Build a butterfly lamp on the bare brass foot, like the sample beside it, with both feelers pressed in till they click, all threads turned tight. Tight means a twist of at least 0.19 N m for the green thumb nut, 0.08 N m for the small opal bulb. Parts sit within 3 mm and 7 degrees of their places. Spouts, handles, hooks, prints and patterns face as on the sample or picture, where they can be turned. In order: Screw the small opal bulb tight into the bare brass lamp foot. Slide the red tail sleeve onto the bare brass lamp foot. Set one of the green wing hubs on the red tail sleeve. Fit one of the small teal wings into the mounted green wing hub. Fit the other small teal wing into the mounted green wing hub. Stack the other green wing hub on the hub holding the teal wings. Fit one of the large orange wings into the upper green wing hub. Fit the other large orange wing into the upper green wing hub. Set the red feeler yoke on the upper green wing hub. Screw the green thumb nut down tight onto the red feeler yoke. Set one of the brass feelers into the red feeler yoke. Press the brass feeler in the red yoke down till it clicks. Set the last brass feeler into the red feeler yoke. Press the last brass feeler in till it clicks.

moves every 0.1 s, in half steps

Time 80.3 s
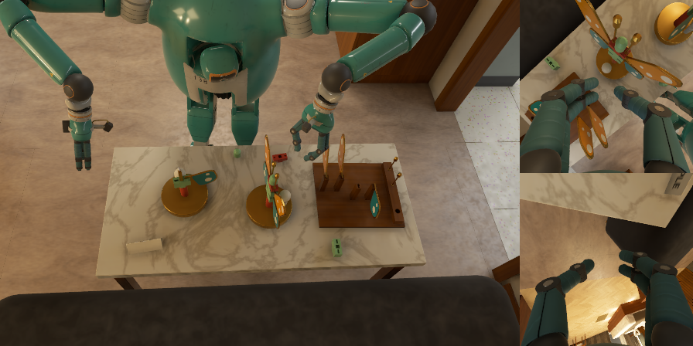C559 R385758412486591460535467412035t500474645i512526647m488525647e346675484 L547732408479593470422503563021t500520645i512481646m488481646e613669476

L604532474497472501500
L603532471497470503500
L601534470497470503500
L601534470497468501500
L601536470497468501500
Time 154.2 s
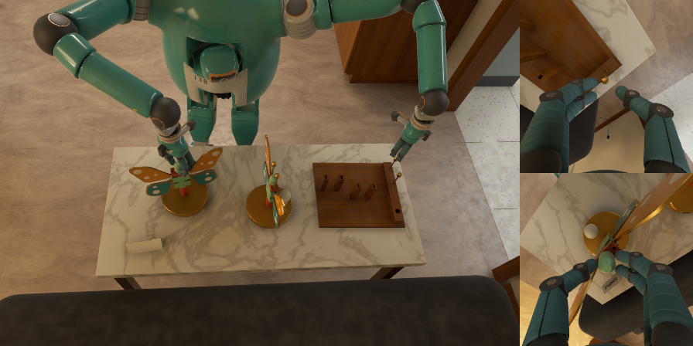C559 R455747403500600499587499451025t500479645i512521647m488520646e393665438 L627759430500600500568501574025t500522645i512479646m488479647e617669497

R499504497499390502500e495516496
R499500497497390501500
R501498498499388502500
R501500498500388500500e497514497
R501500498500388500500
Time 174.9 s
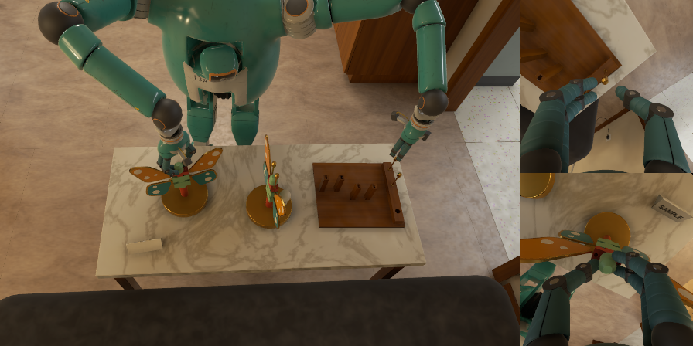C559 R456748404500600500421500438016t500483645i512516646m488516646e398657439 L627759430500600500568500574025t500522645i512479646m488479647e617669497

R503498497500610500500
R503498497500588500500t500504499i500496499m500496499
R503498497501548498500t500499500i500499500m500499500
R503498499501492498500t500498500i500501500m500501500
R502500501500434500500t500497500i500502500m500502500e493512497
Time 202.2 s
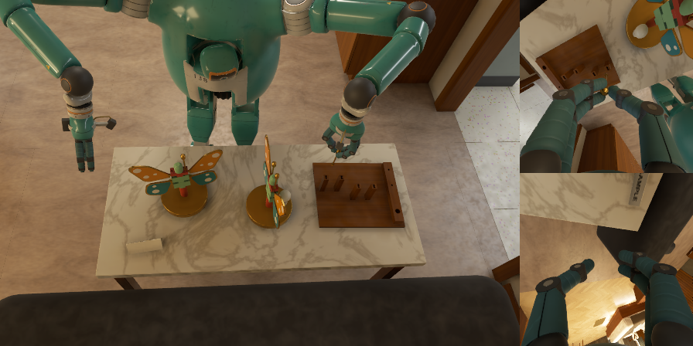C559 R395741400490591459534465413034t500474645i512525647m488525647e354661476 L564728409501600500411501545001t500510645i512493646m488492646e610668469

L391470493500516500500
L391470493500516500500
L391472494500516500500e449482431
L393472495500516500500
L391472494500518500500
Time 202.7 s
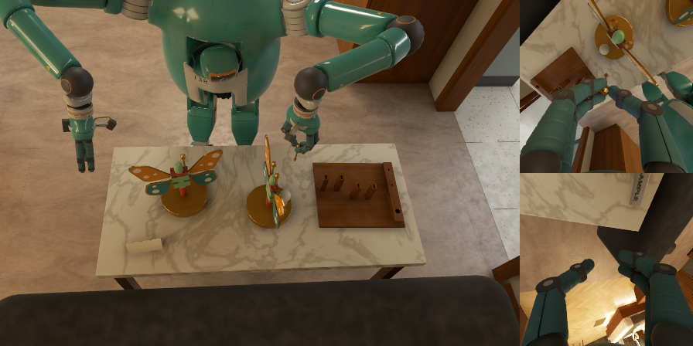C559 R395741400490591459534465413034t500474645i512525647m488525647e354662476 L535721407502600500419502558001t500510645i512493646m488492646e598665451

L391468493497518501500
L393474495499520502500
L393474495500520500500e420482446
L391472493498520499500e414478452
L391472494498522499500e410480457
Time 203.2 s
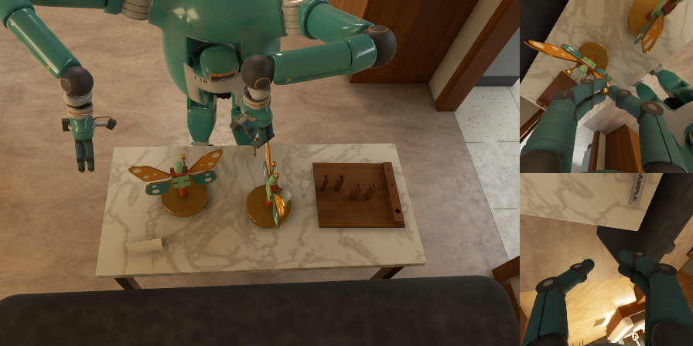C559 R395741400490591459534464413034t500474645i512525647m488525647e354662476 L506713406502600498431503572001t500510645i512493646m488492646e576660435

L393472495500522500500e407482464
L391476494499522502500
L391476494497524501500
L391482494498524499500
L389486494498524499500
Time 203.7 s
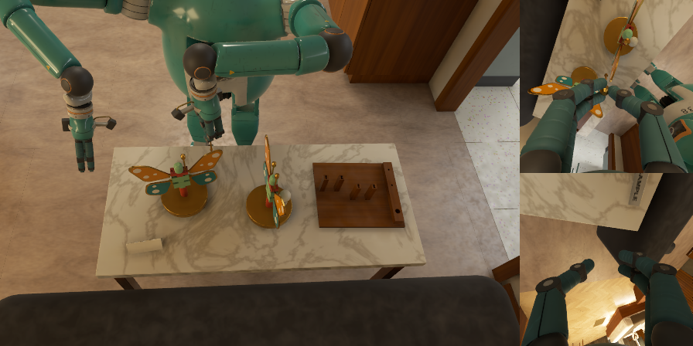C559 R395741400490591459534464413034t500474645i512525647m488525647e354662476 L477707404503600497448504585001t500510645i512493646m488492646e549657428

L390496492497524501500
L391506493497526501500
L404526493497526501500
L421544493499522502500e424522503
L453558493499514502500
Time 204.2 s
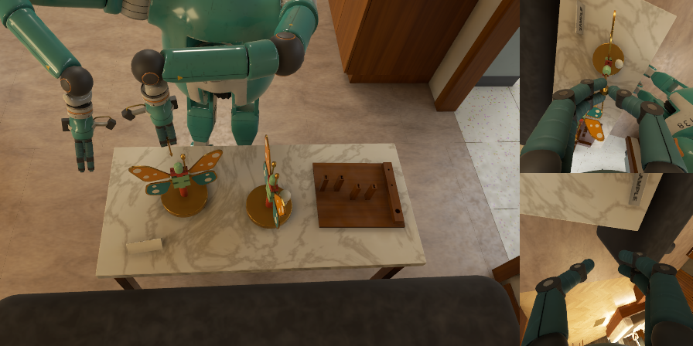C559 R395741400490591459534464413034t500474645i512525647m488525647e354662476 L453712403502600496467504594001t500510645i512493646m488492646e523661427

L480562497497508501500
L496552499
L500528500
L500510500500500500500
L500506500
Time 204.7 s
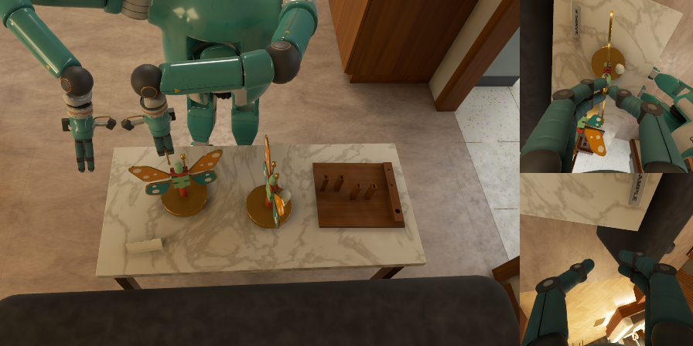C559 R395740400490591459534464413034t500474645i512525647m488525647e354662477 L450722402501600495470505595001t500510645i512493646m488492646e521666426

hold
hold
hold
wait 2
L504508501503500503500
L506516500505500504500
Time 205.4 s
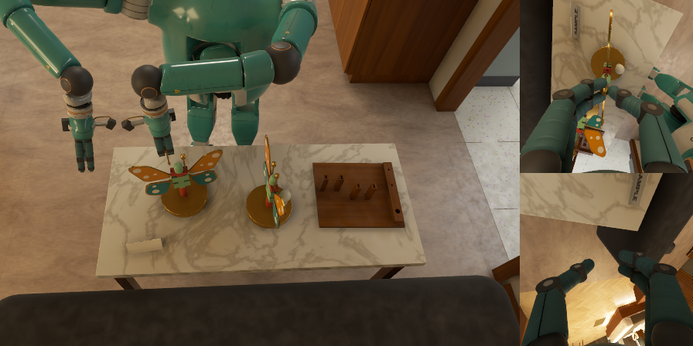C559 R395741400490591459534464413034t500474645i512525647m488525647e354662477 L450723402501600495470505595001t500510645i512493646m488492646e522667425

L507524498
L503526499
L500528500
L499526502
L499520502
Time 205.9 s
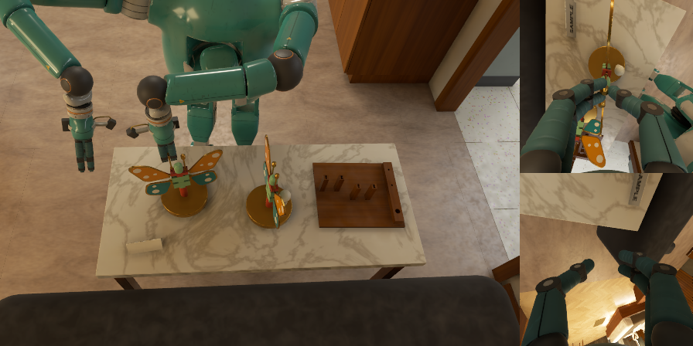C559 R395741400490591459534464413034t500474645i512525647m488525647e354662476 L451730402499600497470503595001t500510645i512493646m488492646e523671424

L500516500
L500514500
L500512500
L500508500
hold
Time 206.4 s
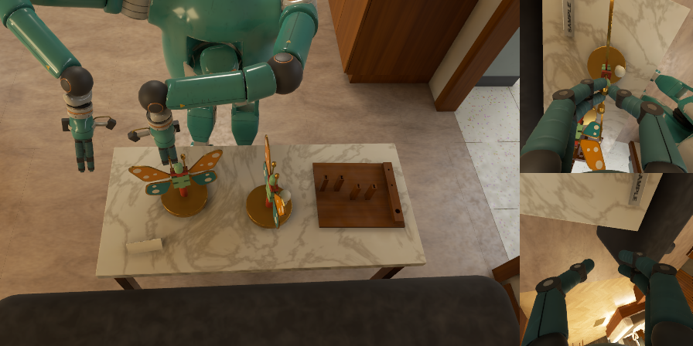C559 R395741400490591459534464413034t500474645i512525647m488525647e354662477 L451733402500600497470503595001t500510645i512493646m488492646e524673423

hold
Lt500495498i500503499m500506498
Lt500498499i500501499m500502499
L500498500t500501500i500499500m500499500
Lt500502500i500498500m500498500
Lt500503500i500497500m500497500
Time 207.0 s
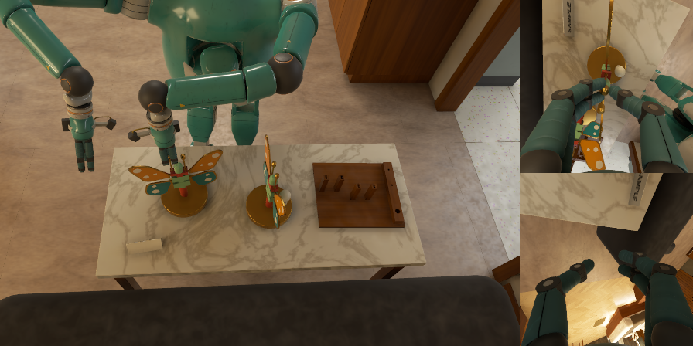C559 R395741400490591459534464413034t500474645i512525647m488525647e354662476 L451733403499600497470503595004t500512645i512491646m488490647e524673423

Lt500504500i500495500m500496500
Lt500512500i500484500m500486500
Lt500518500i500475499m500477499
Lt500514500
Li500491500m500491500
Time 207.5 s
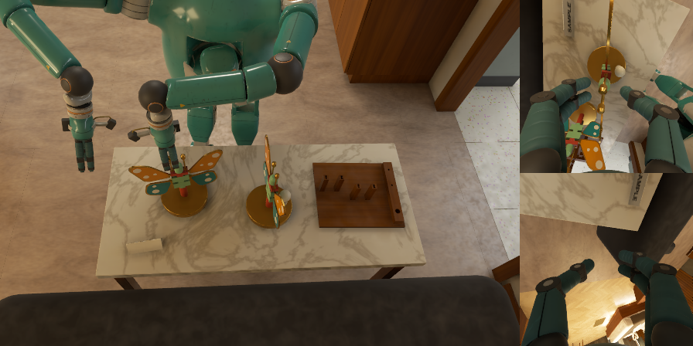C559 R395741400490591459534464413034t500474645i512525647m488525647e354662477 L451733403499600497470503595041t500529645i512470646m488470646e524673423

Li500500501m500499500
hold
Lm500502500
hold
hold
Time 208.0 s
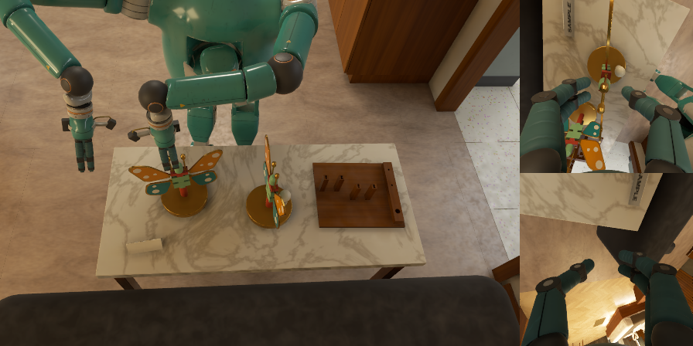C559 R395741400490591459534464413034t500474645i512525647m488525647e354662477 L451733403499600497470503595044t500531645i512470647m488470646e524673423

hold
L500502500
L501510498
L501518498503502499500
L499522497
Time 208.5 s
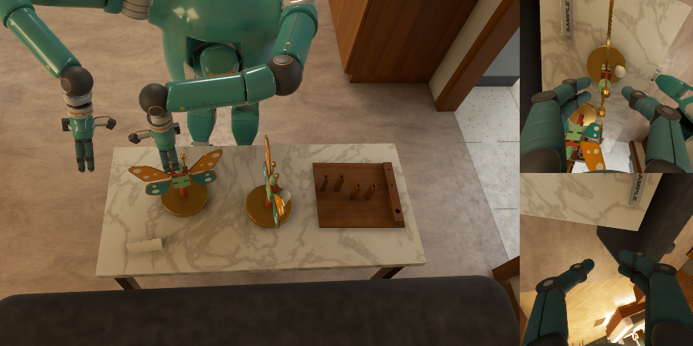C559 R395741400490591459534464413034t500474645i512525647m488525647e354662477 L451736402500600498471502596044t500531645i512470647m488470646e523674423

L499522497503502499500
L501522498504502500500
L501524498
L501536498e499512497
L500550500
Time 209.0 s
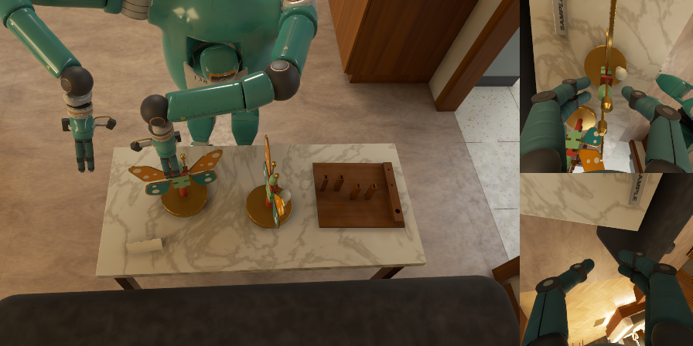C559 R395741400490591459534464413034t500474645i512525647m488525647e354662476 L451744402500600500472500596044t500531645i512470647m488470646e522678423

L500558500
L500558500
L500548500
L500534500
L500526500
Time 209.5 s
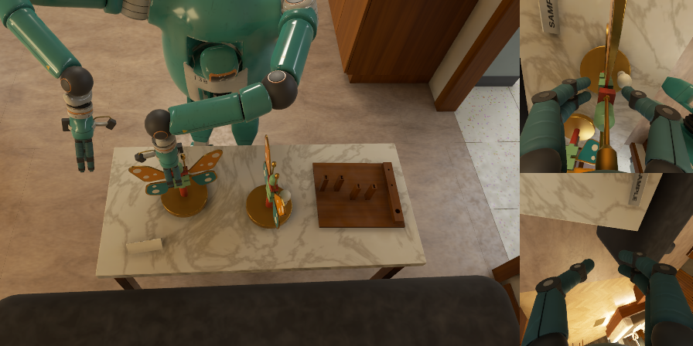C559 R395740400490591459534464413034t500474645i512525647m488525647e354662476 L451756402500600500472500596044t500531645i512470647m488470646e522685422

L500524500
R500502500 L502530501
L504536501
L504536501
L504534501
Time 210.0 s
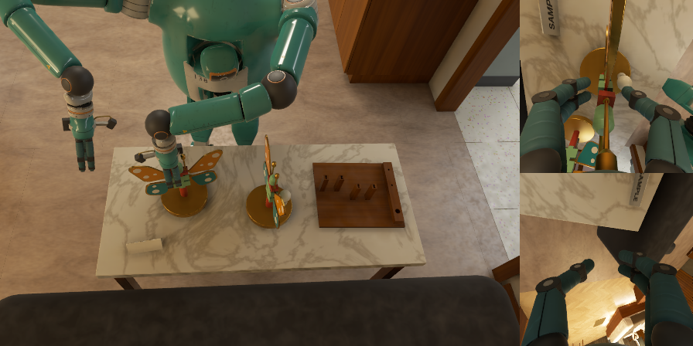C559 R395741401490591459534464413034t500474645i512525647m488525647e354662476 L451756402499600500472500596044t500531645i512470647m488470646e522686422

L504518500
L506502500
L504486500
L503474499e501478503
L500474500
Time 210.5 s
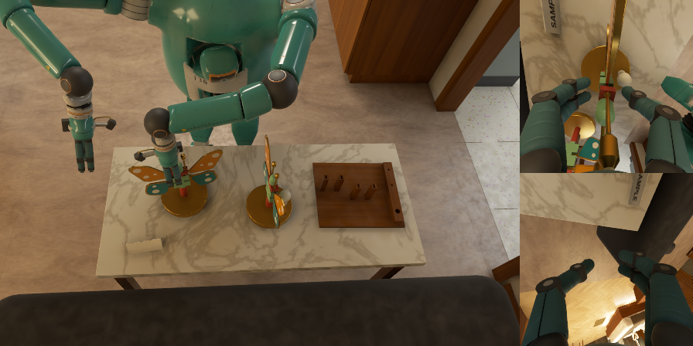C559 R395740400490591459534464413034t500474645i512525647m488525647e353662476 L451753402500600500472500596044t500531645i512470647m488470646e522684422

L499484502
hold
L501498498
hold
hold
hold
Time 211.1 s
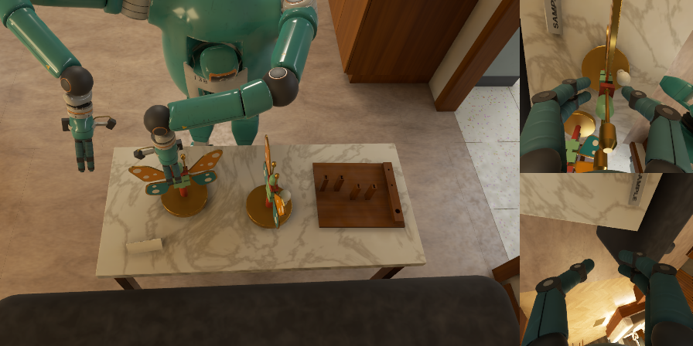C559 R395740400490591459534464413034t500474645i512525647m488525647e354662477 L451751402500600500472500596044t500531645i512470647m488470646e522682422

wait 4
L499502502
hold
L500502500
hold
hold
L500516500
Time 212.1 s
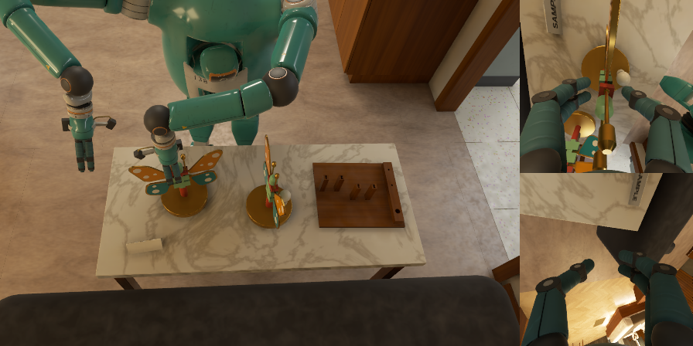C559 R395740400490591459534464413034t500474645i512525647m488525647e354662477 L451752402500600500472500596044t500531645i512470647m488470646e522683422

L500530500500502500500
L500532500
L500524500
L502524501
L502532501
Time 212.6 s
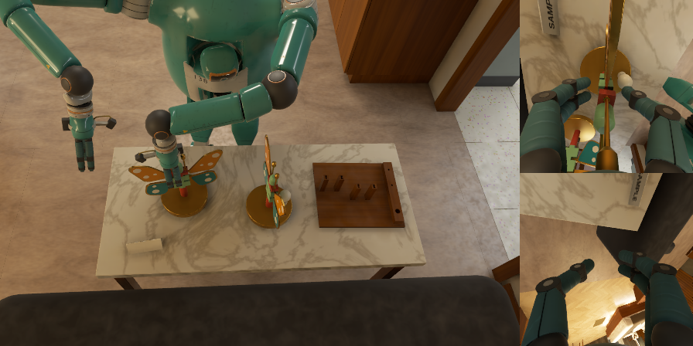C559 R395740401490591459534464413034t500474645i512525647m488525647e354662477 L451756402499600500473500596044t500531645i512470647m488470646e522685422

L502540501
L502546501
L504548501
L504544501
L506528502
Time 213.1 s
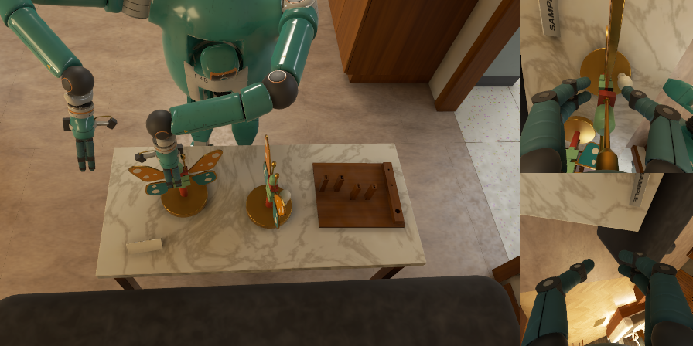C559 R395741401490591459534465413034t500474645i512525647m488525647e354662476 L451756402498600499473500596044t500531645i512470647m488470646e522686422

R498502495500500500500 L498502495500500500500
hold
hold
hold
hold
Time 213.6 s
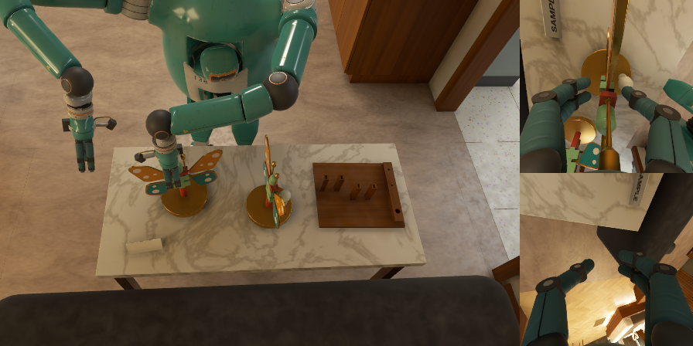C559 R395741400490591459534464413034t500474645i512525647m488525647e354662476 L450756401498600499473501596044t500531645i512470647m488470646e523686421

L503492503503500497500
L504482506507500494500
L505480504
L501488503
hold
